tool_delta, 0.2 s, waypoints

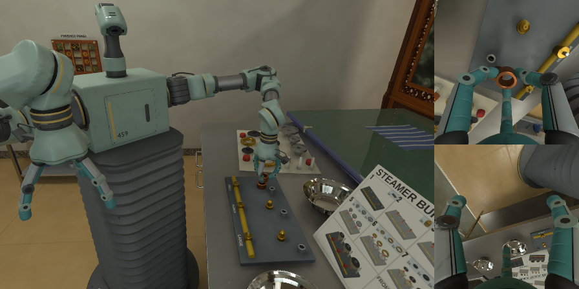R -274 324 410, 0 100 0, 72 0 69, 142, tips 0 -82 147, 71 41 147, -71 41 147. L 189 542 814, 0 100 1, -47 0 -88, 32, tips 0 24 146, 21 -12 146, -21 -12 146. Base. Camera 641, 1 45 89, 100 -2 0

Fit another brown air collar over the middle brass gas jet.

R500500500500500500500 L543556498499500500485t500488495i486510493m515509493 B500500500
